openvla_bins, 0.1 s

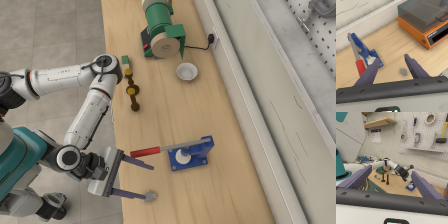R -463 240 341, 58 -70 42, 80 58 -13, 128. L -73 223 669, 71 41 57, -25 91 -34, 80. Camera 916, 2 -42 -91

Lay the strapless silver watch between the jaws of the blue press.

128 128 128 128 128 128 255 128 141 140 126 124 124 151
